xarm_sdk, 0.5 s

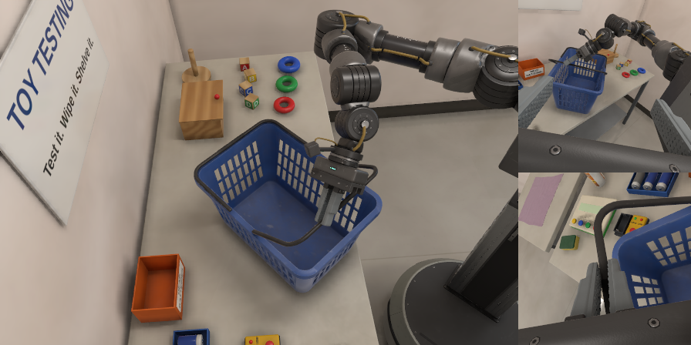R 504 -391 1220, 74 20 -64, -8 -92 -38, 10. L 393 92 1482, -7 -97 -23, -100 7 1, 110. Camera 904 -151 1982, -42 -45 -79, -67 74 -6
right.set_servo_cartesian([503.9, -391.3, 1220.5, -149.2, -41.3, -26.6])
right.set_gripper_position(76)
left.set_servo_cartesian([392.5, 92.3, 1482.3, 177.6, -76.5, -91.7])
left.set_gripper_position(850)

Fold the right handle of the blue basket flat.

right.set_servo_cartesian([506.9, -360.3, 1147.1, -150.7, -40.5, -25.1])
right.set_gripper_position(57)
left.set_servo_cartesian([392.5, 91.9, 1482.3, 177.6, -76.5, -91.7])
